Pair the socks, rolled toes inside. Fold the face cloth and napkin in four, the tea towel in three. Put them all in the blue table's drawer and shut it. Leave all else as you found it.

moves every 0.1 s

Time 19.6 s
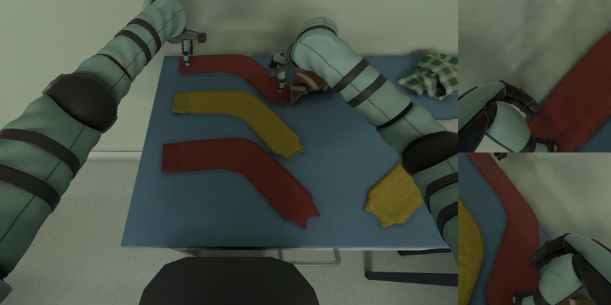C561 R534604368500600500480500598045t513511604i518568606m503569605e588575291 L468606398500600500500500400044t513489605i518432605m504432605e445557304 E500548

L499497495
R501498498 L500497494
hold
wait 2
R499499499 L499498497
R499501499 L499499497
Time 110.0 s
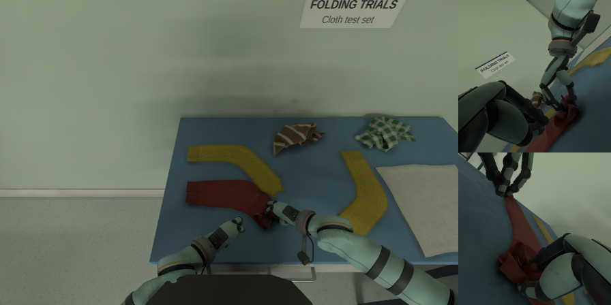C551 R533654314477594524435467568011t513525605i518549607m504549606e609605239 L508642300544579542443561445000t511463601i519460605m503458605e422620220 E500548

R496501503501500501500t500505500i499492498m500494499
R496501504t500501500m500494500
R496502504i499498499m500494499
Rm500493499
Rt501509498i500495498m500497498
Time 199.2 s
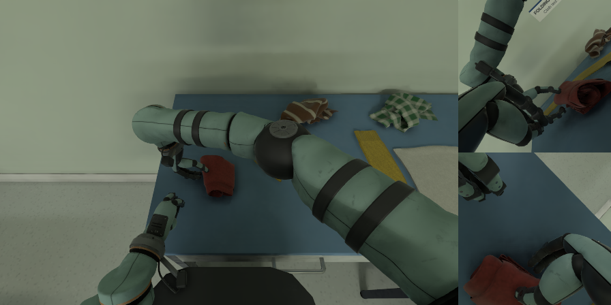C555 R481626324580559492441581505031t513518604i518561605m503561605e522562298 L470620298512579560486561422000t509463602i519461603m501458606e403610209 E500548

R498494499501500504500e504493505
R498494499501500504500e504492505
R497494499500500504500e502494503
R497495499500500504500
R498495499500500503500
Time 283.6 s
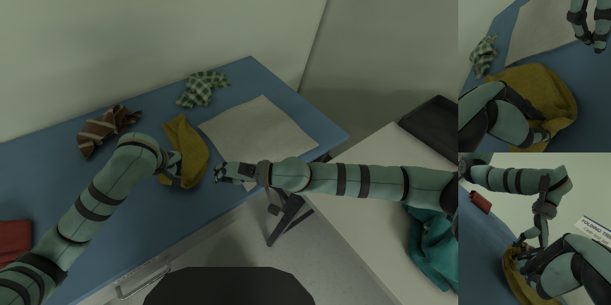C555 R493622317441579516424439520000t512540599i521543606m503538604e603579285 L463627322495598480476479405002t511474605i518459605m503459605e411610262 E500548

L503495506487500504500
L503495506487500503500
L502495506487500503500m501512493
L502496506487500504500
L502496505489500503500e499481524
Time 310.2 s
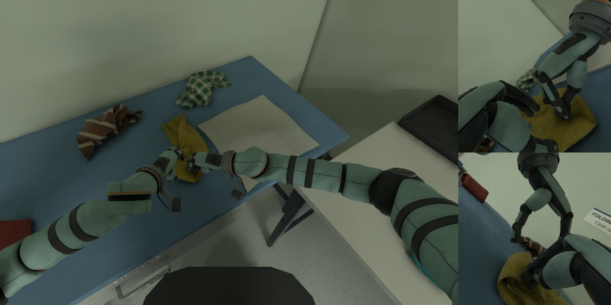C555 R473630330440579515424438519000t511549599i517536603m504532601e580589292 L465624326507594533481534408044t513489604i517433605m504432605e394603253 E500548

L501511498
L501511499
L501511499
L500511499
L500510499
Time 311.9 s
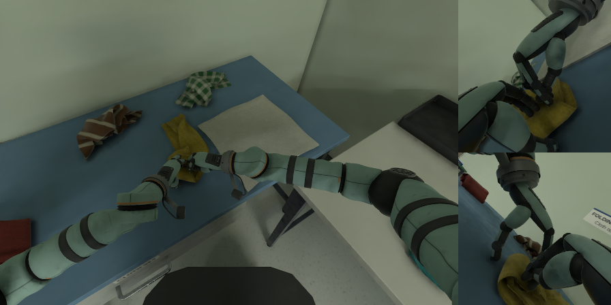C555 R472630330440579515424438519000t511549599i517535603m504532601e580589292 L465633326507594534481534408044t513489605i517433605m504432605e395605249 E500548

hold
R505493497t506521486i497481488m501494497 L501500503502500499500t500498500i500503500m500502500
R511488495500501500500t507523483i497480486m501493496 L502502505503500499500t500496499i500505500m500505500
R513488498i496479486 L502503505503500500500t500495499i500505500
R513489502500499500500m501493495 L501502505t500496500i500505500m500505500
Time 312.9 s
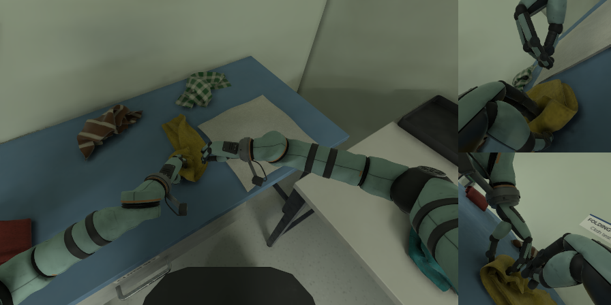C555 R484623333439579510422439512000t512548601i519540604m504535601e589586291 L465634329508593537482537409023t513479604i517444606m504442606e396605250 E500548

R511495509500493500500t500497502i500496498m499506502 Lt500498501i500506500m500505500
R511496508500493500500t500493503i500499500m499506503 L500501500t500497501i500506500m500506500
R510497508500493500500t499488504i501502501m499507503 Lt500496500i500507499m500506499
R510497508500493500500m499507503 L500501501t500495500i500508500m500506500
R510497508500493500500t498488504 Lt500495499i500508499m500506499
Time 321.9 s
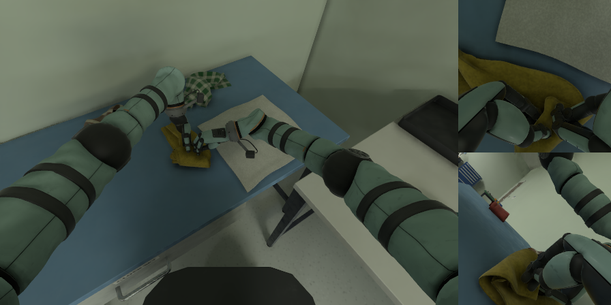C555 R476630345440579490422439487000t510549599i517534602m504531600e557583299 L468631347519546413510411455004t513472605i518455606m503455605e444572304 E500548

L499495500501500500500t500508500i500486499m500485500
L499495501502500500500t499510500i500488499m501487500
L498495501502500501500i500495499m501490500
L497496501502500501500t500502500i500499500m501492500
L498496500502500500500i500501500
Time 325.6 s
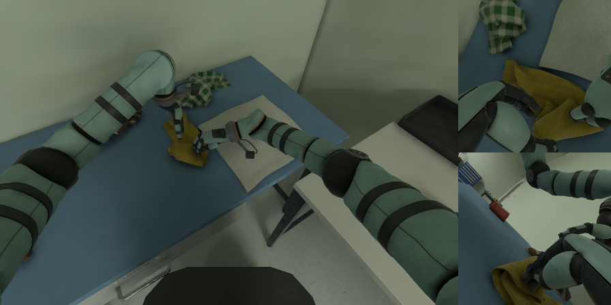C555 R476631345440579490422439487000t511549599i517534602m504531600e556583298 L464615351511585449517448417045t512489604i518432605m503432605e417580297 E500548

L501498493513501503500
L502498492514501503500
L502498491514501503500
L502499490513501503500
L503500490513502503500
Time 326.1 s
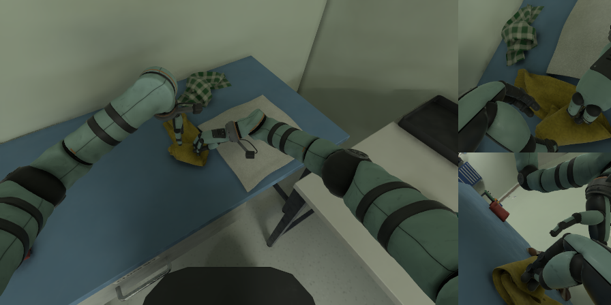C555 R476631345440579490422439487000t511549599i517534602m504531600e557583299 L465615348505596473518473405045t512489604i518432605m503432605e411585291 E500548

L504500489514502503500
L504500489514502502500
L504501488513502502500
L505502488513502502500
L505503488514502502500
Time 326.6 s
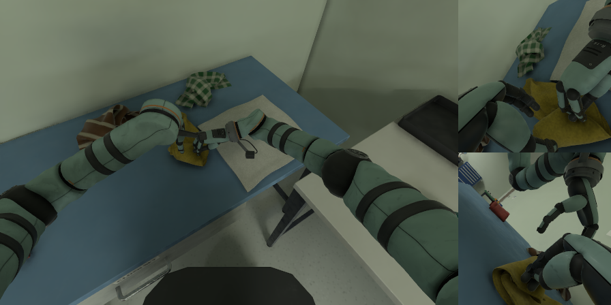C555 R476631345440579490422439487000t511549599i517533602m504531600e556583299 L467616343500600500515500401045t512489604i518432605m503432605e407591284 E500548

L504504488513501502500
L504503488512501502500
L504502490510502502500
L503502493507501501500
hold
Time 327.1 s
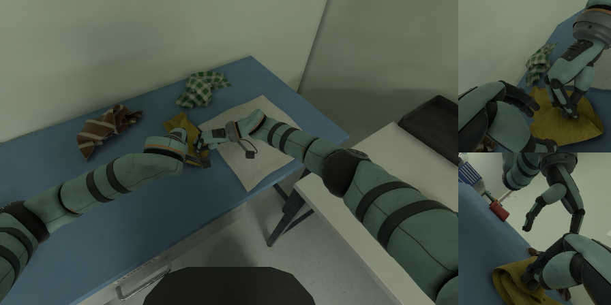C555 R476631345440579490422439487000t511549599i517533602m504531600e556583299 L468618339497598519512519403045t512489604i518432605m503432605e405595278 E500548

hold
hold
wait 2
L501499500
L501499501
hold
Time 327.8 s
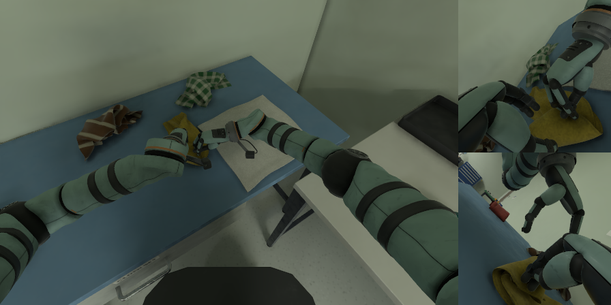C555 R476631345440579490422439487000t511549599i517533602m504531600e556583299 L469619339497598520512521403045t512489604i518432605m503432605e405595278 E500548

hold
hold
R501497498 L500497499
Re505505502 Le500504502
R500497499e511509504 Le501510504
Re515512507 L501498499e502515507
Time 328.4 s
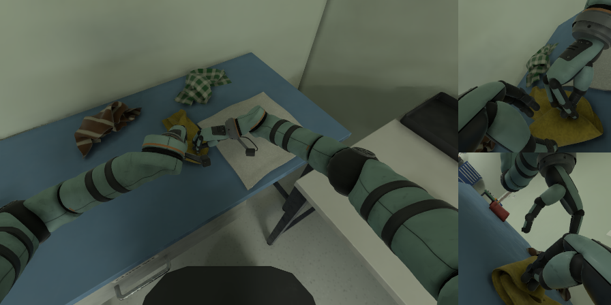C556 R476627344440579490422439487000t511549599i517533602m504531600e559582298 L468615338497598520512521403045t512489604i518432605m503432605e405594278 E500548

R501497499e516514508 Le503518508
Re517515508 Le504520509
Re515514509 Le505521509
R500497498e512513509 Le506521509
R500498498e510512508 L501498499e506519509
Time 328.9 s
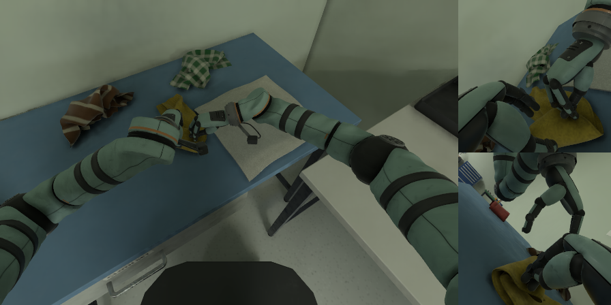C558 R476617338440579490422439487000t511549599i517533602m504531600e569580297 L468605332497598520512521403045t512489604i518432605m503432605e407595276 E500548

R500499499e507510506 L501499499e505515507
R501499499e503507504 Le503510505
hold
hold
hold
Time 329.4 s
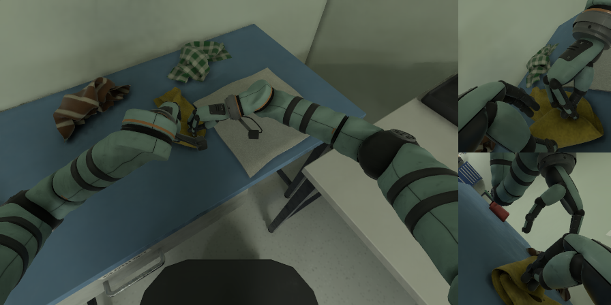C559 R476612336440579490422439487000t511549599i517533602m504531600e571578297 L469600330497598521512521403045t512489604i518432605m503432605e409595276 E500548

hold
hold
L500500500501502500500t500501500i500499500m500499500
L501500500503505500500
L501501500504507500500
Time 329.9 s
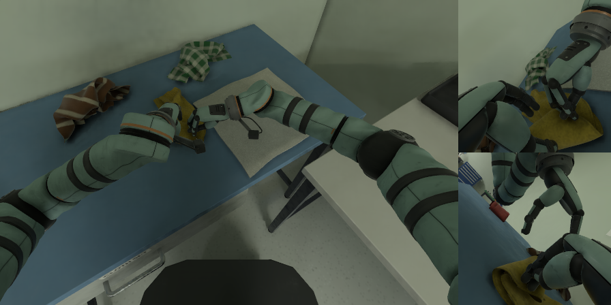C559 R476612336440579490422439487000t511549599i517533602m504531600e571578297 L469601330498597523508523403046t512490604i518431605m503431605e407594276 E500548

L501502501505508500500
L500504501506510500500
L500505501506511500500
L501507501505509499500
L501510500504506499500
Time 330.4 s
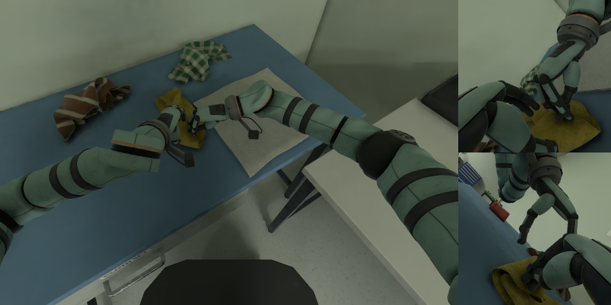C559 R476613336440579490422439487000t511549599i517533602m504531600e571578297 L469605332503594533491533406046t512490604i518431605m503431605e397589273 E500548

L500511499502503500500
L500511499
L501511499
L501511499
L501510499
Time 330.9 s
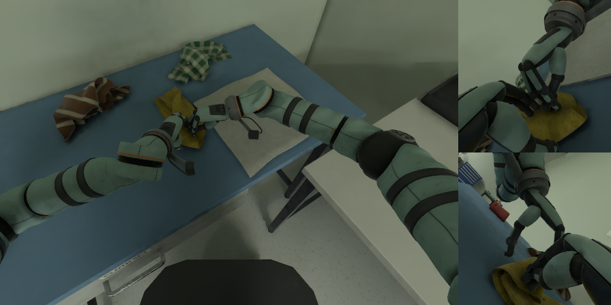C559 R476613336440579490422439487000t511549599i517533602m504531600e571578297 L469611332503594534489534407046t512490604i518431605m503431605e396590270 E500548

L500509499
L500507499
L500505499e498498501
L501502499
hold
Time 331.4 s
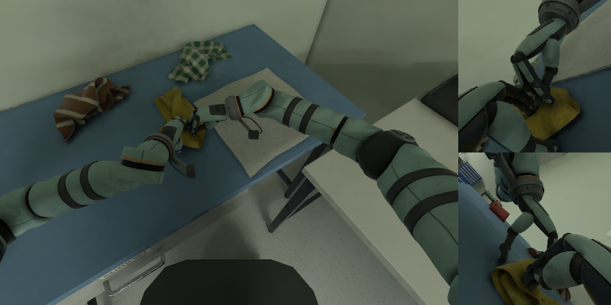C559 R476612336440579490422439487000t511549599i517533602m504531600e571578297 L469615332504594534489534407047t512490604i518430606m503431605e395590269 E500548

Li500500501
Ri497482488
hold
Lt501501500
Ri497480486
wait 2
Li501501499
hold
Rt507522484i497482487 Lt501499501m500502500
R503494500t506516489i498487491m500498499 L501500502502500500500t500495500i500505500m500505500
R508488501499500500500t504500499i500500499m499507502 L502502505503501500500m500505500
R512487502t502485505i501511503m499512504 L502503505503501500500i500505500m500505500
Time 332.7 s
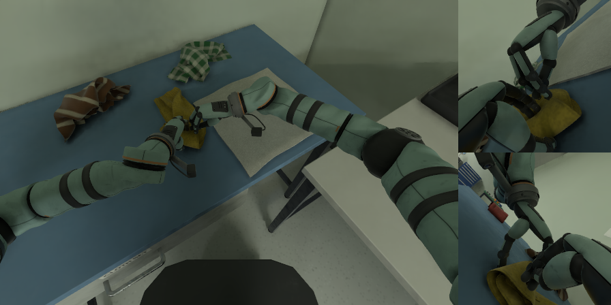C559 R478610337440579489422439487000t511548599i517536602m504532600e573577297 L469615334504593536489536408037t512485604i518436605m503435605e395590269 E500548

R513489503t502482505i501513503m499511503 L501503504t500496500i500505500m500505500
R515491503t501484506m499513505 L501502503i500505500m500505500
R515492502t501484506m499513506 L500502503t500497500i500504500m500505500
R516493502t500484505i502510504m499515506 L500502503t500498500i500504500m500505500
R516494501i502510505 Lt500498501i500505500m500505500
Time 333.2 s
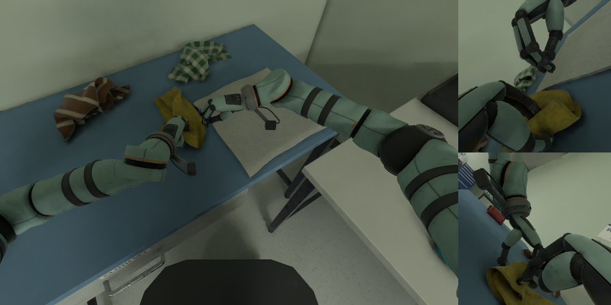C559 R485606338440579489422439487000t511548598i518538601m504534599e579574297 L469616335504593537489537408026t513480604i518442605m503441605e395590270 E500548

R516494500 L501502501t500498501m500505500
R517495500t499483505i503510505m498514507 Lt500498501i500505500m500505500
R517496499m498513507 L500502501t500496500i500505500m500505500
R517496499t498484505 Lt500496500i500505500m500506500
R517497500t498484504 Lt500496500i500506500m500501500
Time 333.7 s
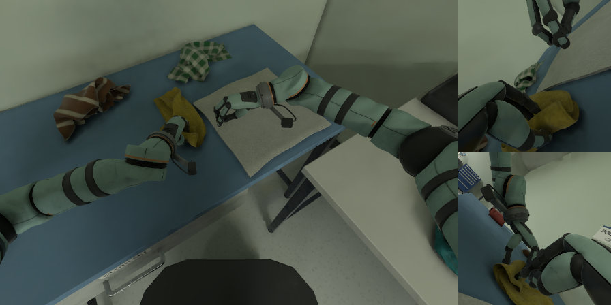C559 R496604338440579489422439487000t512546598i519540604m504535598e586573295 L469616336504593538489538408017t513476605i518447606m503445606e395590270 E500548

R516497500t497484504i503508503m497513507 L501502500t500495500i500507500
R516497499i503509503 Li500508499
R516498499 Lt500494500i500503499
R511499499t496485504i502509502 Lt500493500
R504499499i502507501 Lt499492499
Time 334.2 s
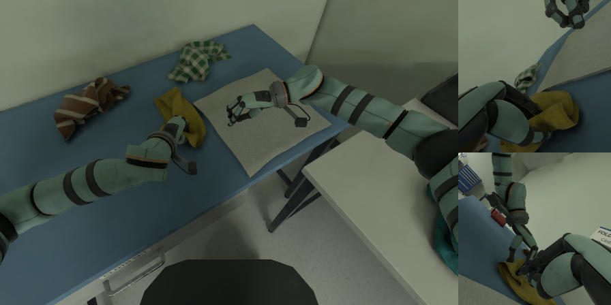C559 R503603338439579489422439487000t513544597i521544606m504536598e592572293 L469616336504593538489538408014t513473606i518448606m503445606e396590270 E500548

Lt499491499
Lt501485495i499513496m500506498
Lt503471486i498523491m501511496
Rt501499501i500504500m501501500 Lt505460475i497531484m501516493
Rt502500502i499503501m501500501 Lt505461475
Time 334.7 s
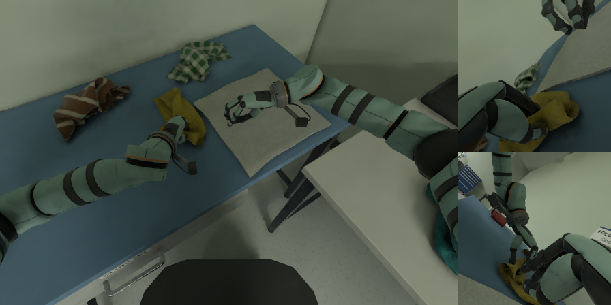C559 R503603338440579489422439487005t509530601i521546607m502548605e592572293 L470616336504592538489538408006t514467605i519449606m504447605e396590270 E500548

hold
Ri499503501m501500501 Li497530484
Rt501501501m501500500
Ri499501500
Ri499501500
Rt501500501
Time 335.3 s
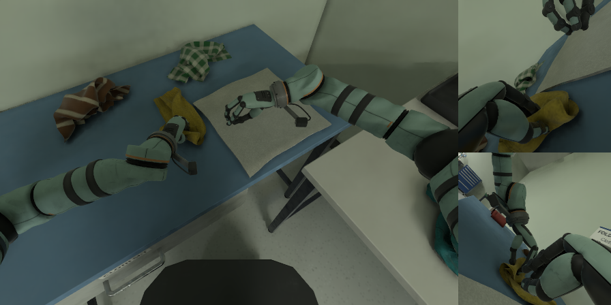C559 R503603338440579489422439487005t511531603i519548607m503548606e592572293 L470616336504592538489538408006t514467605i518449606m504448604e396590270 E500548

Rt502500501i499502499 L500502497499499500500
Ri499502499 L502501494498499500500
Ri499503500 L505500490496499500500
Ri500503500 L507498487494498500500m500513494
Ri500504500 L509496485491497501500
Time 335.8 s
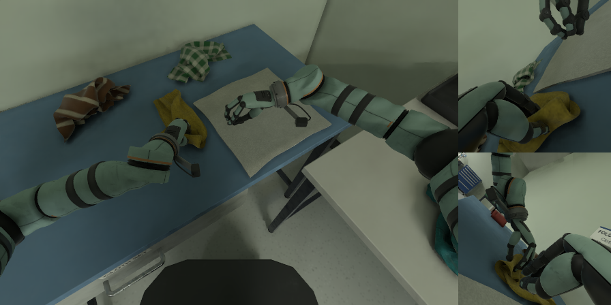C559 R503603338440579489422439487003t513531604i517546606m503548605e592572293 L471615332504594533491534406005t514467605i518449606m503448604e398593269 E500548

Ri501504500 L509494486489496501500
Ri501504500 L509491488488494501500i497531483e522508510
Ri500504500 L508489490487494501500e525508511
Ri500504500 L508489493487494500500
Ri500504500 L507489496487493500500
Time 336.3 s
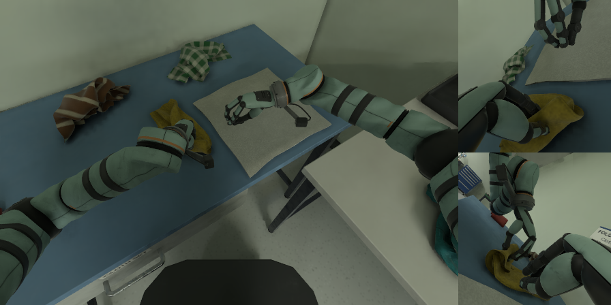C559 R503603338440579489422439487003t513531604i517546606m503548605e592572293 L476611326501599511500511401005t514468605i518450606m502450604e410598273 E500548

Ri500504500 L504489499487493500500t505461475i497530484
Ri500504500 L503491501487494500500
Ri501504500 L502493503487494500500m501512495e516494515
Ri501504500 L500493504487494499500e504483521
Ri501504500 L499493506487494499500t506460474e495476523
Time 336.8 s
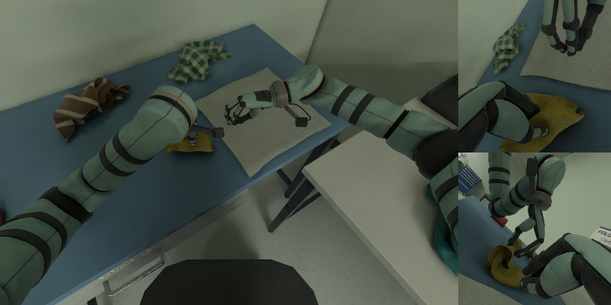C559 R503603338440579489422439487003t513531604i518546606m503548605e592572293 L477607326502599486512486402005t513469605i518451606m502451604e421597280 E500548

Ri500504500 L498494507487494498500i497530483e492471523
Ri500504500 L497494507487494497500e490470521
Ri500504500 L497494507487495497500t506459474e492472518
Ri500504500 L497495508487495497500m502511495e495475515
Ri500504500 L497496508487494496500e496477512
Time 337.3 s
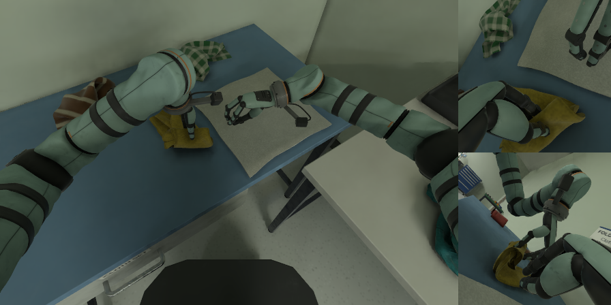C559 R503603338440579489422439487003t513531604i517546606m503548605e592571292 L476605330509592463521462410005t513469605i518452606m502451604e416581291 E500548

Ri500504500 L497496508487494496500i497529484m502511495
Ri501504500 L497497508487494496500
Ri501504500 L496499508488494496500
Ri501504500 L496500508488494496500
Ri500504500 L496500508488494495500m500511495
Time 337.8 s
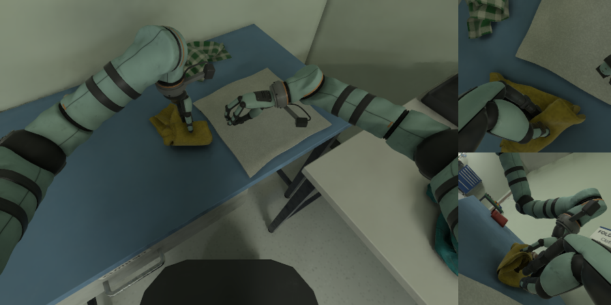C559 R503603338440579489422439487003t513531604i518546606m503548605e592572292 L475605334519581445527441424005t513470605i518453606m504452604e416574295 E500548

Ri500504500 L496501508489494495500
Ri500504500 L496502508489494495500
Ri500504500 L496502508488494495500
Ri500504500 L496504509488494494500e513501504
Ri500504500 L495506509489495494500
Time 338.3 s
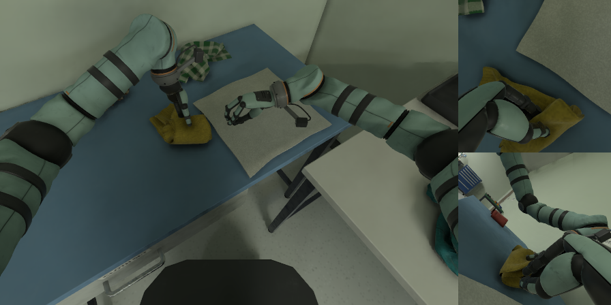C559 R503603338440579489422439487003t513531604i517546606m503548605e592572292 L473606340536561429528421445004t512470605i518453606m504452604e420572297 E500548

Ri501504500 L495509509490496495500
Ri501504500 L495511508491497495500
Ri501504500 L497510505494498496500
Ri500504500 L498507502497499498500
Ri500504500 L498503500
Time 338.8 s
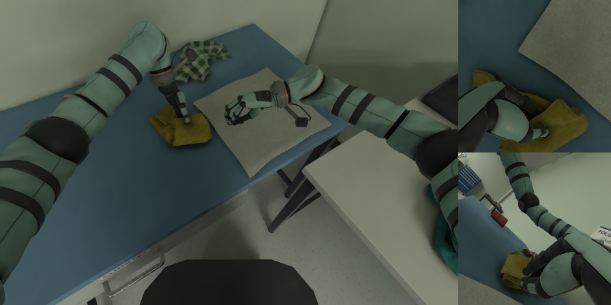C559 R503603338440579489422439487003t513531604i518546606m503548605e592571292 L471611344543547423523412459004t512470605i518453606m504452604e427572299 E500548

Ri500504500 L500500499500499500500
Ri500504500
Ri500504500 L500498498500500500500
Ri500504500
Ri501504500
Ri501504500 L498498498
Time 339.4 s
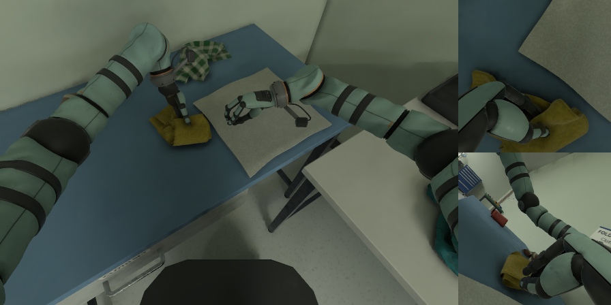C559 R503603338440579489422439487003t513531604i518546606m503548605e592571292 L471612344544547423523412460004t512470605i518453606m504452604e427572299 E500548

Ri501504500 L497498498499499500500
Ri500504500 L495498498499497499500
Ri500504500 L493498498499496499500
Ri500504500 L493498498499496500500
Ri500504500 L496498498
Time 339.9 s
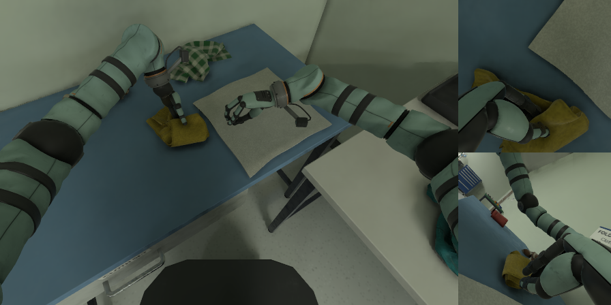C559 R503603338440579489422439487003t513531604i517546606m503548605e592572292 L469612343548545425525411462004t512470605i518453606m504452604e424572298 E500548

Ri500504500 L498498498500499499500
Ri500504500
Ri501504500
Ri501504500
Ri501504500
Ri500504500
Ri500504500
Ri500504500 L499498498
Ri500504500
Ri500504500
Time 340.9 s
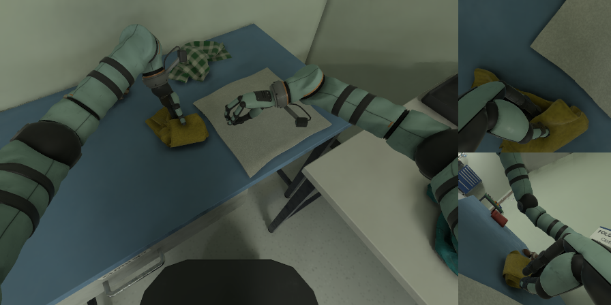C559 R503603338440579489422439487003t513531604i518546606m503548605e592571292 L468611343549545425525411462004t512470605i518453606m504452604e423573298 E500548

Ri500504500
Ri501504500
Ri501504500 Lt506460476i497527485m500509496
Ri501504500 L499498499t504474488i498514493m500503499
Ri500504500 L499498500501500501500t501498498i499496499m500493501
Ri500504500 L498497502t501511499i501488499m500489501
Ri500504500 L497496502501500501500t502512499i503487500m500489501
Ri500504500 L497496502502500501500t501512499i502489500m500491501
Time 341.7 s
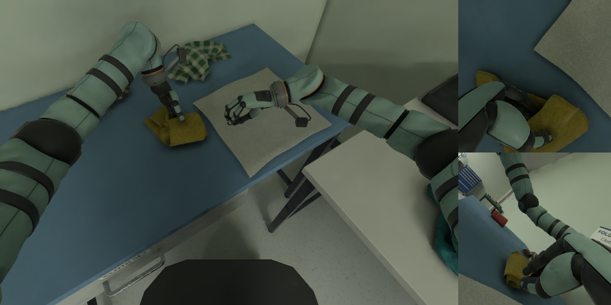C559 R503603338440579489422439487003t513531604i517546606m503548605e592571292 L467611344549546426526411461021t513477604i518443605m503443605e423572298 E500548

Ri500504500 L497496503502500501500t500505500i500496500
Ri500504500 L498495503502500501500t500501500i500501500m500496500
Ri501504500 L498495502503500502500m500498500
Ri501504500 L497495502t500499500m501500500
Ri501504500 L497495502502500501500m500503500
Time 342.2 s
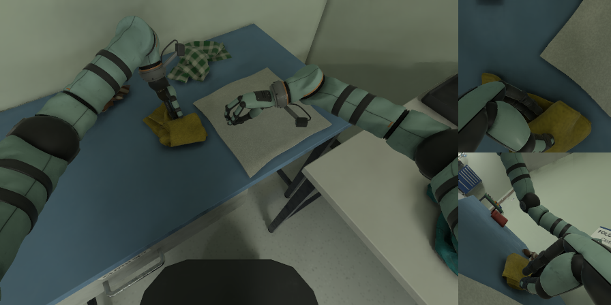C559 R503603338440579489422439487003t513531604i518546606m503548605e592572292 L466609347547551428528414458030t513482604i518441605m504437605e423570299 E500548

Ri500504500 L498495502502500501500
Ri500504500 L498495502502500502500
Ri500504500 L498495502503500502500
Ri500504500 L498495502
Ri500504500 L498495502502500501500
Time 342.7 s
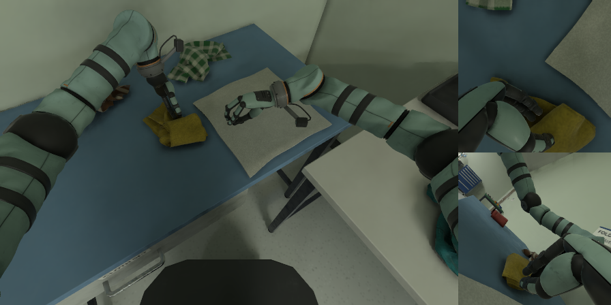C559 R503603338440579489422439487003t513531604i517546606m503548605e592571292 L465608349546555430530416454028t513482604i518441605m503440605e423569299 E500548

Ri500504500 L498494502502500501500
Ri501504500 L498494501502500501500
Ri501504500 L498495501502500502500
Ri501504500 L498496501
Ri500504500
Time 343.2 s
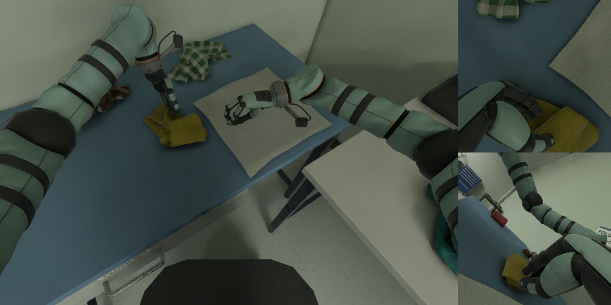C559 R503603338440579489422439487003t513531604i518546606m503548605e592571292 L464606351544558432532419452028t513482604i518441605m503440605e423568300 E500548

Ri500504500 L500498499501500500500
Ri500504500 L500498498
Ri500504500
Ri500504500
Ri500504500 L500496498t500505500i500495500m500495500
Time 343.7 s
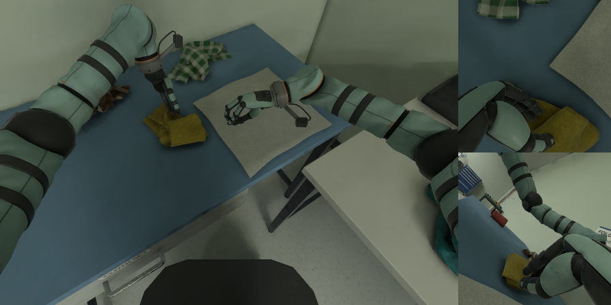C559 R503603338440579489422439487003t513531604i517546606m503548605e592571292 L464606351544559432532419451028t513482604i518441605m503440605e423568300 E500548

Ri501504500 L499493498503500502500t500510500i500489500m500490500
Ri501504500 L499489497506500504500t500510500m500490500e497501499
Ri501504500 L500484495508501505500
Ri500504500 L500482494510501506500
Ri500504500 L500482493511501507500
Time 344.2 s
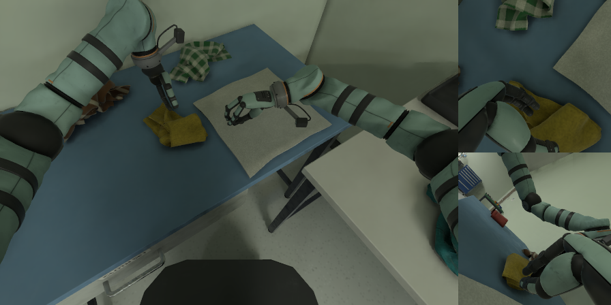C559 R503603338440579489422439487003t513531604i518546606m503548605e592572292 L463600349538572441539430440049t513492604i518430605m503429605e418567298 E500548

Ri500504500 L501484492511501507500
Ri500504500 L501487493511502507500
Ri500504500 L502490493511502507500
Ri500504500 L502494492511501507500
Ri501504500 L502497491512501507500e497506497
